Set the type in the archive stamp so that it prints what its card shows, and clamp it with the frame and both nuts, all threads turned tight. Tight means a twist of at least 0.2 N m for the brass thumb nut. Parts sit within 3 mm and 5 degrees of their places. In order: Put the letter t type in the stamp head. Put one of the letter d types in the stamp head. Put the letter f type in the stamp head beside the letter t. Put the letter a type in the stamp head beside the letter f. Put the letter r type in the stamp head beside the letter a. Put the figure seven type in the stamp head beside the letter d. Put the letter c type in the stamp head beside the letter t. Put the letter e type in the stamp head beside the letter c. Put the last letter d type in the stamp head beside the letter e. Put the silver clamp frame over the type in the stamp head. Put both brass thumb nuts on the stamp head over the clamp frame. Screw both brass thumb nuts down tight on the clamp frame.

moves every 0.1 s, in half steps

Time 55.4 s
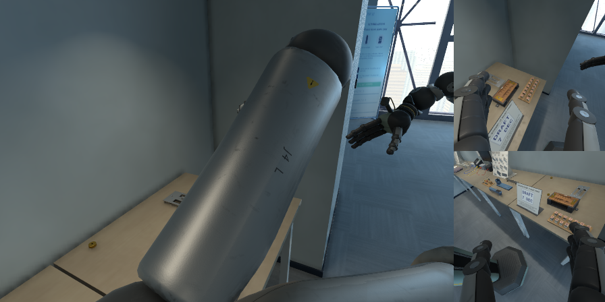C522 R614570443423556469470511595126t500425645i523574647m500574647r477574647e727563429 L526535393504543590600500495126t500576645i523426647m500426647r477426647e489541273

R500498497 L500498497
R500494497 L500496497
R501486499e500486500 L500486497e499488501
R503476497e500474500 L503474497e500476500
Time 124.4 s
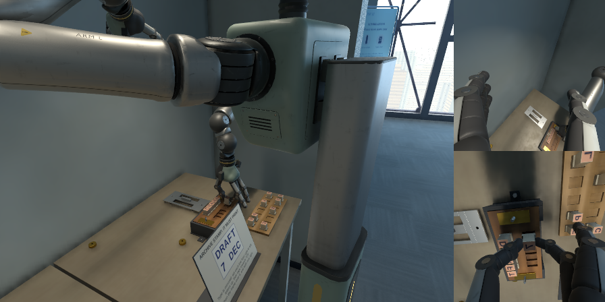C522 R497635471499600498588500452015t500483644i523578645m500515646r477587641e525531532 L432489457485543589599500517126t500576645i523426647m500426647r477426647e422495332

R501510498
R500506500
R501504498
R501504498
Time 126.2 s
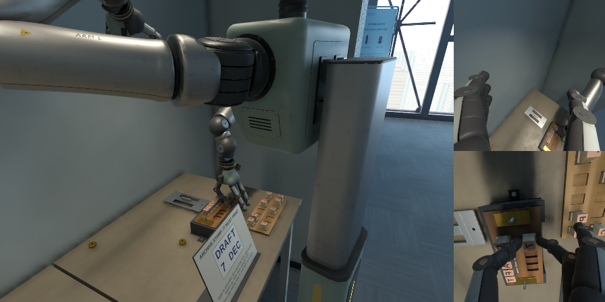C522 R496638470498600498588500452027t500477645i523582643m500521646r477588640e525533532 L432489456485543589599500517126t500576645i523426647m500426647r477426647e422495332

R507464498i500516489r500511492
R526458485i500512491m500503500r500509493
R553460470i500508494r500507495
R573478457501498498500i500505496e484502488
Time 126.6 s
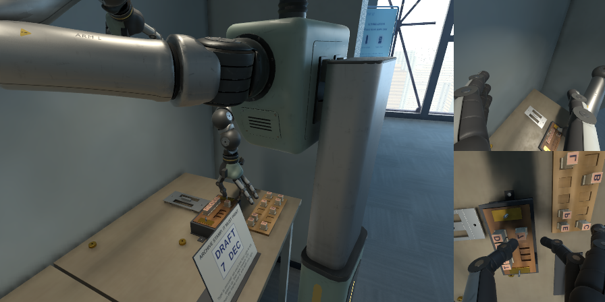C522 R502629467498600498588500452037t500472645i523599632m500527646r477601631e525530533 L432489457485543589599500517126t500576645i523426647m500426647r477426647e422495332

R580496450i500503498r500502498
R585508447503498500500i500502498
R584518448r500502498e463532457
R580532450501498498500r500503497e457530447
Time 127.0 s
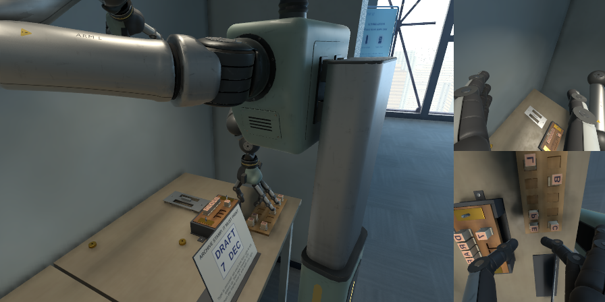C522 R519631456499600499589501453038t500472645i523602630m500527646r477600632e519536525 L432489456485543589599500517126t500576645i523426647m500426647r477426647e422495332

R570542458
R550548470501500498500
R530548483e522552487
R514534495r500503498e526534499
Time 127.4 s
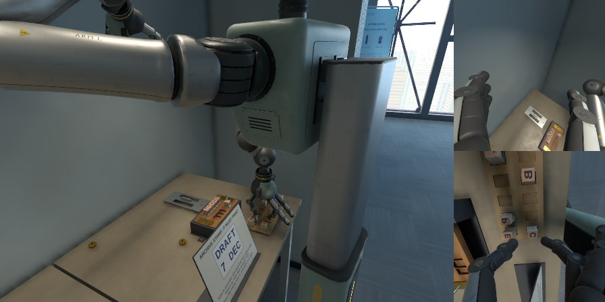C522 R530641449500600500589500454038t500472645i523602629m500527646r477600632e517546518 L432489456485543589599500517126t500576645i523426647m500426647r477426647e422495333

R506520499
R502508501
hold
hold
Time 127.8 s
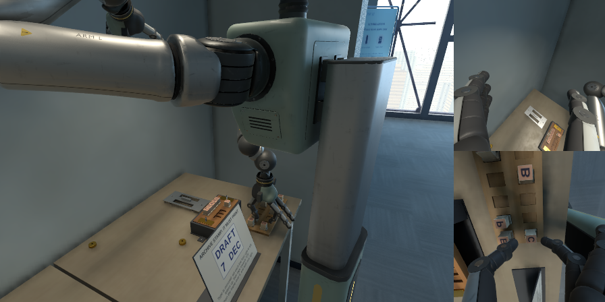C522 R530644449500600500589500454038t500472645i523602629m500527646r477602629e519548518 L432489457485543589599500517126t500576645i523426647m500426647r477426647e422495332

hold
R503500500
hold
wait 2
R504512498t500501500m500499500
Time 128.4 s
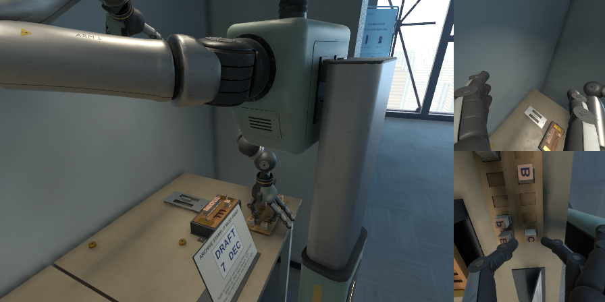C522 R530644449500600500589500454038t500472645i523602629m500527646r477602629e519548518 L432489457485543589599500517126t500576645i523426647m500426647r477426647e422495332

R505526496500502500500t500504500m500495500
R506526499t500508500m500492500
R506520499t500511500m500489500
R503510500t500501500m500497499
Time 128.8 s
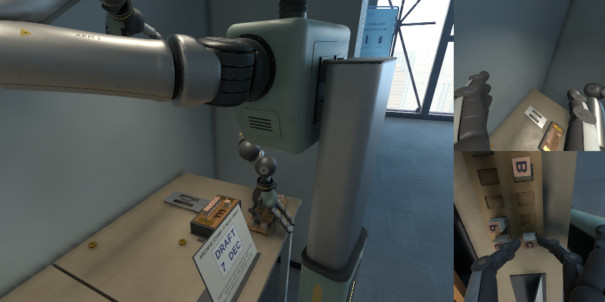C522 R531649449500600500588500453024t500478645i523602629m500520647r477602629e522551518 L432489456485543589599500517126t500576645i523426647m500426647r477426647e422495332

R501504498t500505499i500498502m500492498r500497503
Rt500502500i500501500m500498500r500501500e508504503
R503498500t500504500m500497501
R503486502t500500501m500499500e506500505
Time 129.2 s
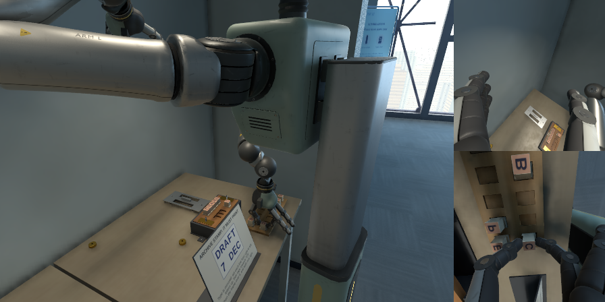C522 R531650448500600500588500453018t500480644i523603629m500516646r477602630e523552518 L432489456485543589599500517126t500576645i523426647m500426647r477426647e422495332

R502470501t500503499i500497503m500492497r500499501
R497446500t500507497i500494505m500486494r500496504
R489426502t500509496i500494505m500486494r500492506e447444490
R462426504t500511496i500494505m500486494r500493506e428410486
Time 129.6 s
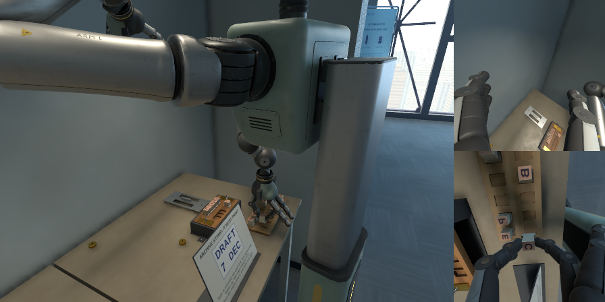C522 R529639449500600499588500453015t500481644i523598633m500514645r477598633e517546518 L432489457485543589599500517126t500576645i523426647m500426647r477426647e422495332

R435436506i500494505m500486495r500494505e440406490
R417452507t500510497i500494505r500493505
R410468507500498500500i500494504r500495504
R401480508
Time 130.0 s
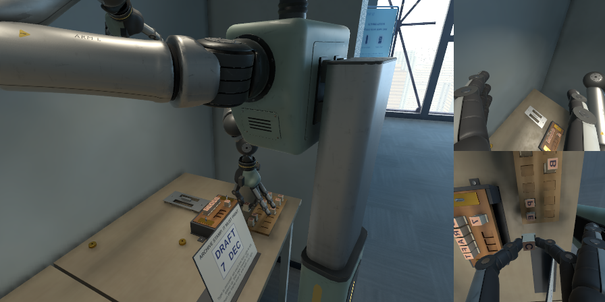C522 R512628450500600500589500454015t500482644i523591638m500515646r477589640e508530518 L431489456485543589599500517126t500576645i523426647m500426647r477426647e422495333

R402488506502500501500t500509497i500497502m500485494
R408496506i500495503
R421502505500498503500
R444508505
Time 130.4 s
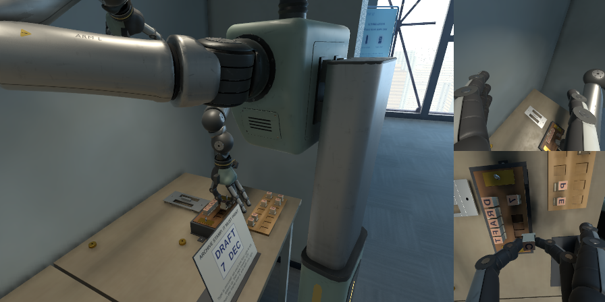C522 R494626451500600501589501454015t500482644i523587641m500515646r477589640e506526516 L432489457485543589599500517126t500576645i523426647m500426647r477426647e422495333

R466510505
R486510502i500498501r500499500
R497508500
Ri500498501r500498501
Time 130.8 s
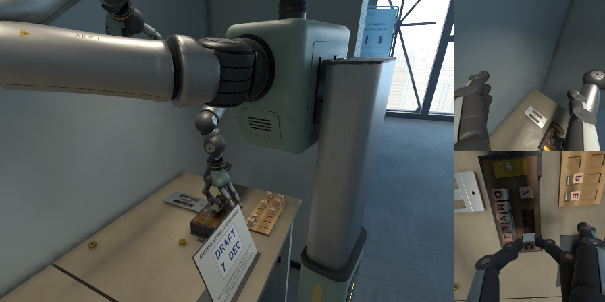C522 R487629452499600501589501454015t500482644i523584643m500515646r477588640e505527515 L432489457485543589599500517126t500576645i523426647m500426647r477426647e422495333

Ri500498501r500495503
hold
hold
Ri500498501r500498501
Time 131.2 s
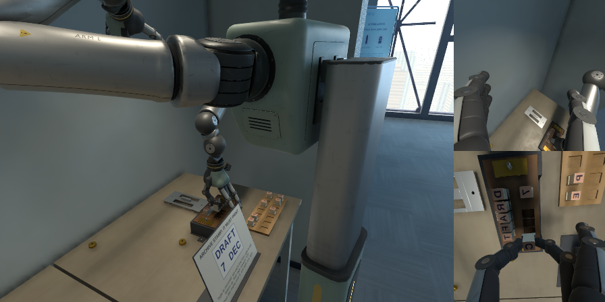C522 R487629452499600501589501454015t500482644i523582643m500515646r477583643e505527515 L432489456485543589599500517126t500576645i523426647m500426647r477426647e422495333

hold
hold
R504510498496500499500
R504520498493500500500i500499500r500499500
R503526500
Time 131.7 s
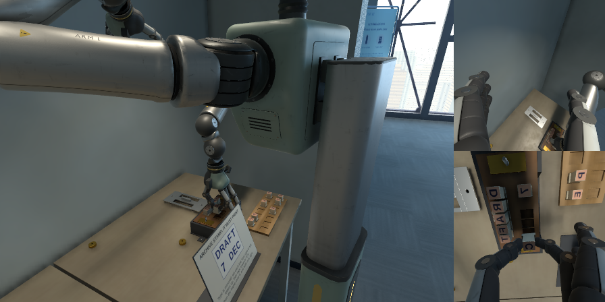C522 R487631451499600498589500454015t500482644i523580644m500515646r477582644e507529516 L432489456485543589599500517126t500576645i523426647m500426647r477426647e422495333

R503524500i500499500r500498501
R503518500i500498501r500497501
R501512498
R501510498
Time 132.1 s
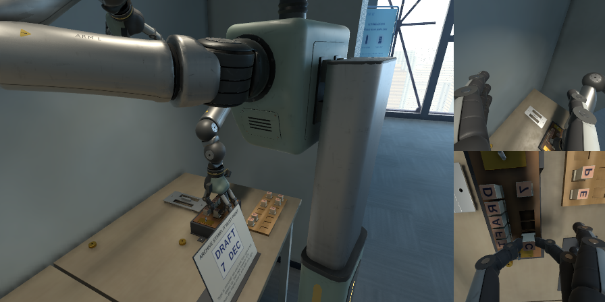C522 R487636451499600497589500454015t500482644i523578645m500515646r477578645e507531516 L432489456485543589599500517126t500576645i523426647m500426647r477426647e422495333

R503508500
R503506500
R503506500
R501506498
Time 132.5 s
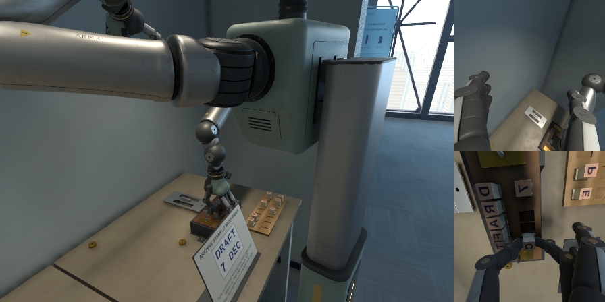C522 R487638451499600498589499454015t500482644i523578645m500515646r477578645e507533515 L432489457485543589599500517126t500576645i523426647m500426647r477426647e422495333

R501506498
hold
R503500500
hold
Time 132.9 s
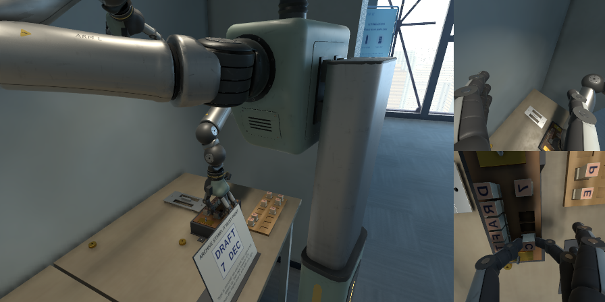C522 R487638451499600498589500454015t500482644i523578645m500515646r477578645e507533515 L432489457485543589599500517126t500576645i523426647m500426647r477426647e422495333

hold
Rt500504498m500492497
R501502498t500500501m500499500
Rt500499500m500501500
hold
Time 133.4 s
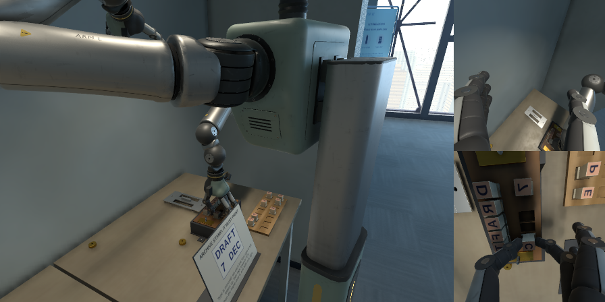C522 R487639451499600497589500454018t500480645i523578645m500516646r477578645e507533515 L432489456485543589599500517126t500576645i523426647m500426647r477426647e422495333

Rt500499500m500501500
R504498501t500499500m500501500
Rt500495500i500502499m500505500r500502499
R502494501t500490500i500513493m500509500r500512494
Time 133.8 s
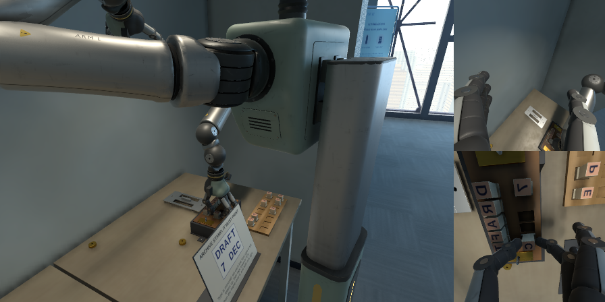C522 R487639451499600497589500454024t500478645i523579645m500519646r477579644e508533515 L432489456485543589599500517126t500576645i523426647m500426647r477426647e422495333

R502476501t500492500i500514492m500509500r500514492
R507458500t500495500i500514492r500514492e496468509
R536452505i500512491r500513491
R568456509i500510492r500510492
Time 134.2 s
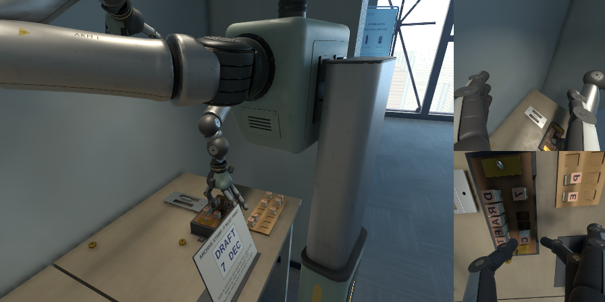C522 R492630452499600497589500454037t500471645i523597634m500526646r477598633e507528517 L431489456485543589599500517126t500576645i523426647m500426647r477426647e422494332

R593478510501500498500i500507494
R602502512504500498500r500504497
R600526511i500502498r500503498
R591544509503500500500r500504497
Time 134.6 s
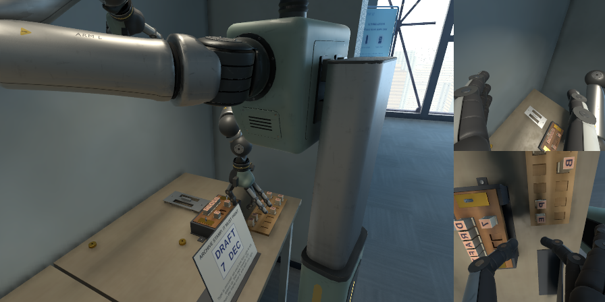C522 R510631454500600499589500454038t500471645i523602630m500527646r477601631e513531522 L432489457485543589599500517126t500576645i523426647m500426647r477426647e422494332

R565554507i500501499
R540558503
R518544503
R506524502
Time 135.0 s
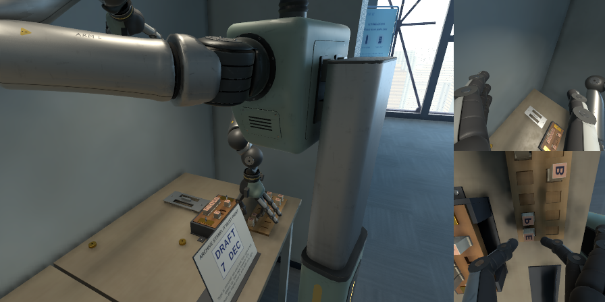C522 R519643455500600500589500454038t500471645i523602629m500527646r477603629e518540522 L432489457485543589599500517126t500576645i523426647m500426647r477426647e422495332

Re498500499
hold
hold
hold
hold
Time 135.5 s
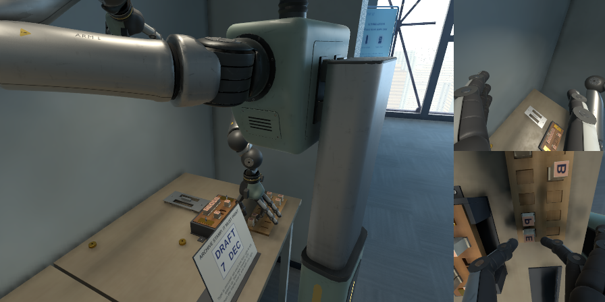C522 R519644455500600500589500454038t500471645i523602629m500527646r477603629e518541522 L432489456485543589599500517126t500576645i523426647m500426647r477426647e422495332

R502514501500502500500t500504500m500497500
R499526502t500507500m500494500
R502526501t500510500m500491500
R503518500
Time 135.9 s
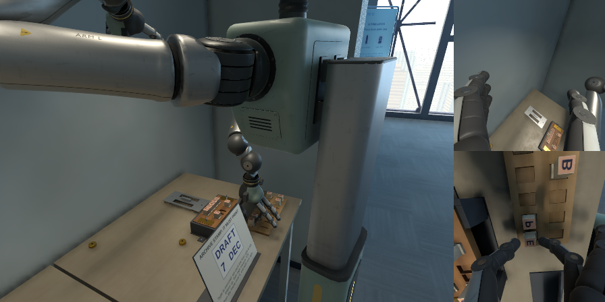C522 R519648455500600500589500453027t500477645i523602629m500522646r477603629e519543522 L432489457485543589599500517126t500576645i523426647m500426647r477426647e422495332

R503512500t500504499i500499501m500495499r500499501
Rt500501500i500501500m500500501r500499500
Rt500503500m500497500r500499500
Rt500502500
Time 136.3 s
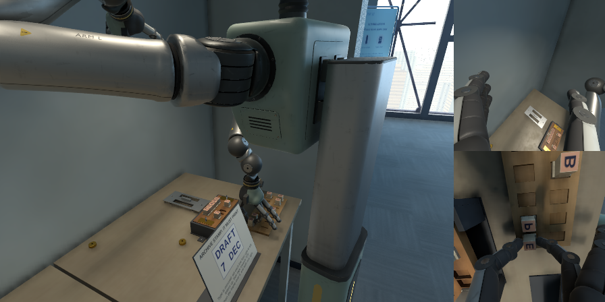C522 R519649455500600500589500453019t500481645i523603629m500518647r477601630e520544522 L432489456485543589599500517126t500576645i523426647m500426647r477426647e422495332

R500486500t500506498i500496504m500491497r500499501
R500468500t500510496i500494505m500485494r500497503
R500444500t500510496i500494505m500485494r500495504
R494426501t500510496i500494505r500494505
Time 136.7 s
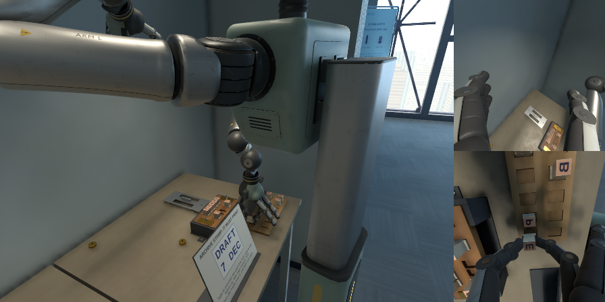C522 R519643455500600500589500454015t500483644i523598633m500516646r477599632e518540522 L432489457485543589599500517126t500576645i523426647m500426647r477426647e422495332

R472420501i500494505r500494505
R448426503t500510497i500494505r500493505e467434497
R426444504i500494504r500493504
R414466505502500501500r500493504
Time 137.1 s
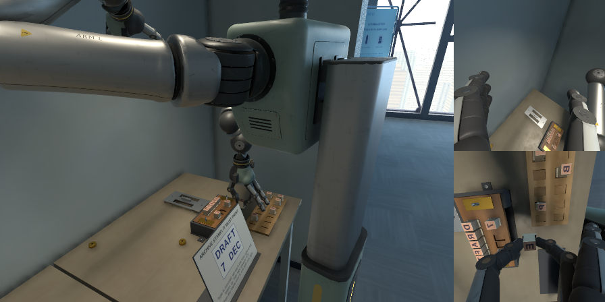C522 R508627455500600500589500454015t500483644i523591639m500516646r477591638e512528522 L432489456485543589599500517126t500576645i523426647m500426647r477426647e422495332

R414486505i500497502m500485494r500493504
R422502504i500496503
R448512503499498502500r500495503
R470516503i500499501r500495503
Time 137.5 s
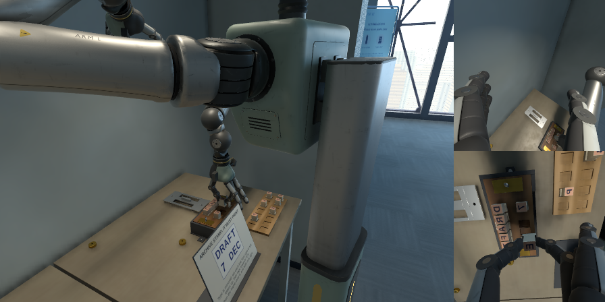C522 R491627456499600500589501454015t500483644i523587641m500516646r477584642e509525520 L431489456485543589599500517126t500576645i523426647m500426647r477426647e422495333

R490514500i500502499r500495503
R500510500r500495503
R503504500
hold
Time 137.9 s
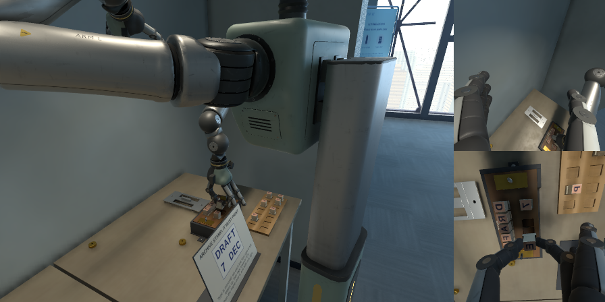C522 R490629456499600500589501454015t500483644i523588641m500516646r477579645e509526519 L432489457485543589599500517126t500576645i523426647m500426647r477426647e422495333

hold
hold
hold
R502508501499502502500
R500518503498502503500
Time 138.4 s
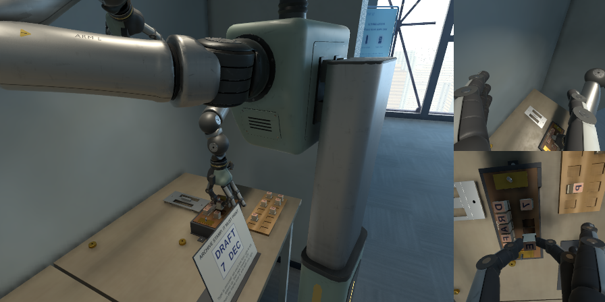C522 R489631456498600500589501453015t500483644i523589640m500516646r477577646e509527520 L432489456485543589599500517126t500576645i523426647m500426647r477426647e422495333

R502522501
R502522501
R503518500
R503514500
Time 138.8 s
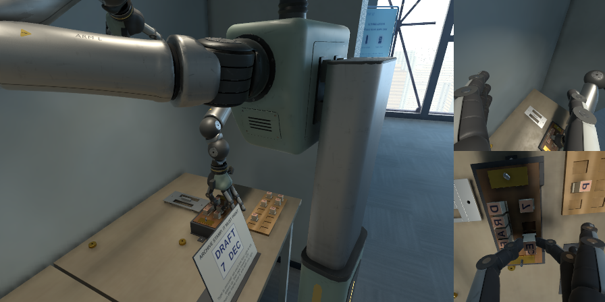C522 R489635457498600499588502453015t500483644i523589640m500516646r477577646e510530520 L432489457485543589599500517126t500576645i523426647m500426647r477426647e422495333

R501510498
R501508498
R501506498
R501504498
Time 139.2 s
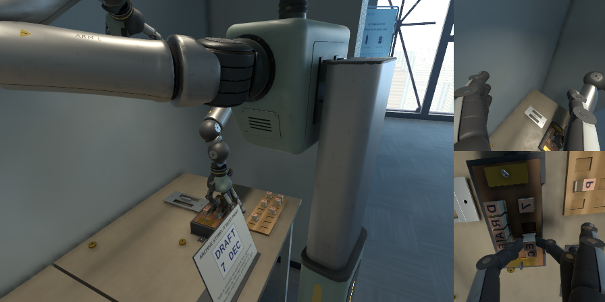C522 R489637456498600499588502453015t500483644i523589640m500516646r477577646e510532519 L432489456485543589599500517126t500576645i523426647m500426647r477426647e422495333

R503506500
R503508500
hold
hold
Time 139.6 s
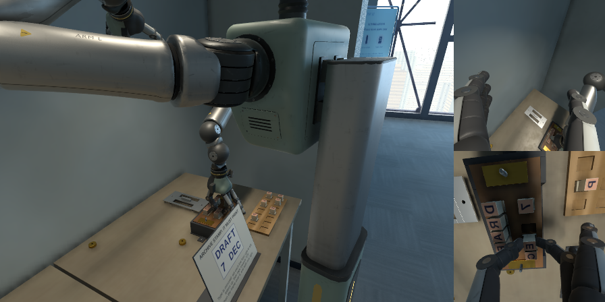C522 R489638456498600499588502453015t500483644i523589640m500516646r477577646e510533519 L432489457485543589599500517126t500576645i523426647m500426647r477426647e422495333

hold
R503500500t500507497m500489496
Rt500502499m500496499
Rt500499500m500501500
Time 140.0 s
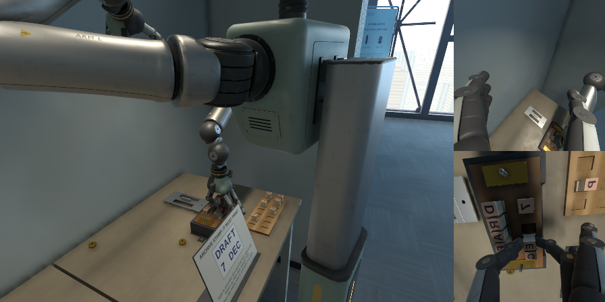C522 R489638456498600499588502453017t500482645i523589640m500517646r477577646e510533519 L432489456485543589599500517126t500576645i523426647m500426647r477426647e422495332

hold
Rt500499500m500501500
hold
R503498500t500497500m500503500
R503494500t500492500i500505497m500507500r500508496
R503474500t500490500i500507495m500508500r500514492
R509456504t500493500i500509493r500515491e497466510
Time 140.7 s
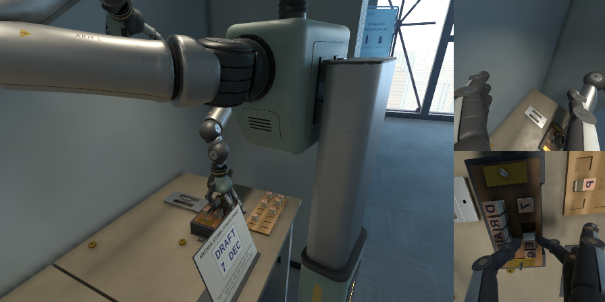C522 R489636456498600499588502453030t500475645i523592638m500523646r477584642e510531519 L432489456485543589599500517126t500576645i523426647m500426647r477426647e422495333

R537458523t500496500r500513491
R572468544i500507494m500502500r500512491
R593482556i500507494r500509493
R599492558500500497500
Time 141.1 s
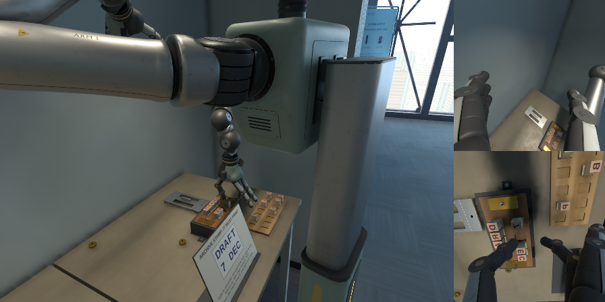C522 R502629464497600499588502453037t500472645i523598633m500527646r477600632e519526529 L432489456485543589599500517126t500576645i523426647m500426647r477426647e422495332

R598500556r500503498
R599502558
R596504555
R598506556e643514550
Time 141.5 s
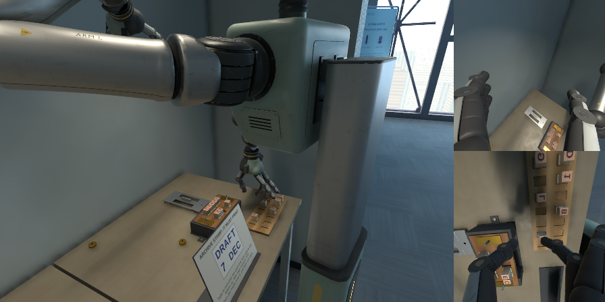C522 R520629475499600499589501453038t500472645i523602629m500527646r477603629e539525542 L432489457485543589599500517126t500576645i523426647m500426647r477426647e422495332

R596510555e669524538
R598516557501500498500e678512527
R598522557e688502507
R591530552
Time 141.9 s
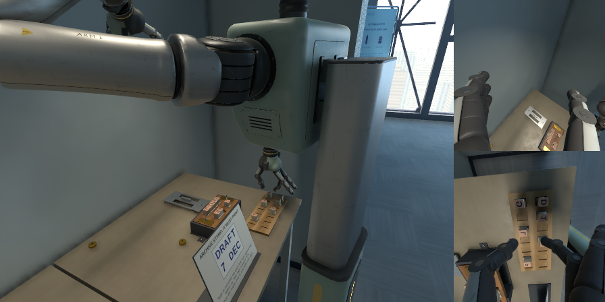C522 R543633489499600500589500453038t500472645i523603629m500527646r477603629e577528548 L432489457485543589599500517126t500576645i523426647m500426647r477426647e422495332

R576540545
R553546533e593498477
R530538517e549506485
R511524506e513508492
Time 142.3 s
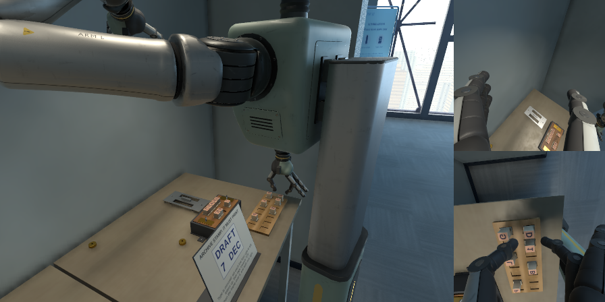C522 R556642497500600500588500453038t500472645i523603629m500527646r477602629e599527544 L432489457485543589599500517126t500576645i523426647m500426647r477426647e422495332

Re500506497
R500502497
hold
hold
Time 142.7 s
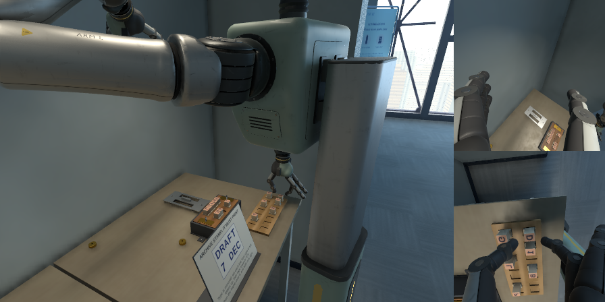C522 R556643497500600500589500454038t500472645i523603629m500527646r477602629e599528543 L432489457485543589599500517126t500576645i523426647m500426647r477426647e422495332

hold
hold
hold
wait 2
R500498497
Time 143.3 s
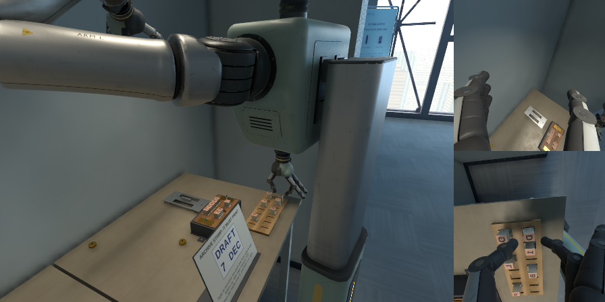C522 R556643497500600500589500454038t500472645i523603629m500527646r477602629e599528543 L432489457485543589599500517126t500576645i523426647m500426647r477426647e422495332

hold
R500500497
hold
hold
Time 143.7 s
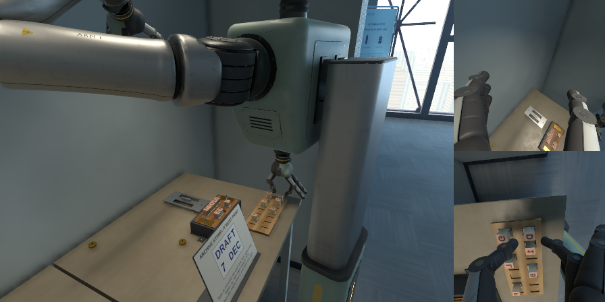C522 R555644496500600500589500454038t500472645i523603629m500527646r477602629e599528544 L432489457485543589599500517126t500576645i523426647m500426647r477426647e422495332

R503514502t500502500m500499500
R504528505t500505500m500495500
R502528504t500508500m500492500
R502518501t500510500m500490500
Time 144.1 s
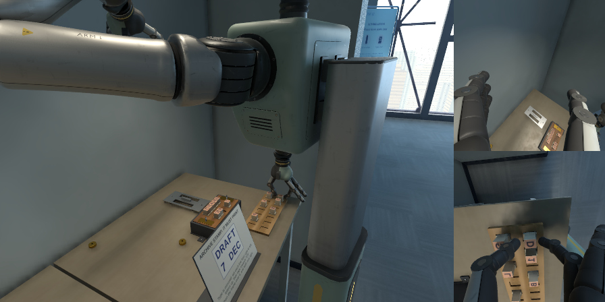C522 R555649497500600500589500454027t500477645i523603629m500522646r477602629e598530543 L432489457485543589599500517126t500576645i523426647m500426647r477426647e422495332

R501510498t500502500m500498500
Rt500506499i500498501m500492498r500498501
Rt500502500i500500499m500498500r500500499
Rt500504500i500501499m500496500r500501499
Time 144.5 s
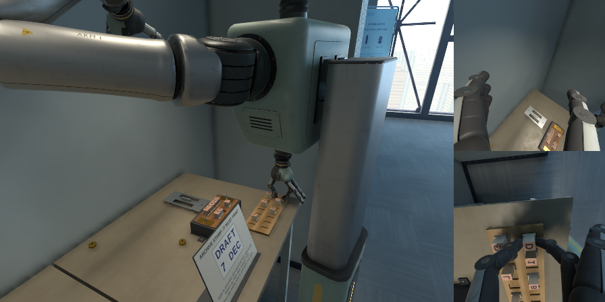C522 R556649497500600500589500454018t500481645i523599632m500517646r477601630e598531543 L432489457485543589599500517126t500576645i523426647m500426647r477426647e422495332

R501484498t500503499i500503498m500496499r500501500
R500466500t500506498i500499500m500489496r500497503
R494440495t500509496i500495504m500485493r500494505
R482422487i500494505m500486494r500491507
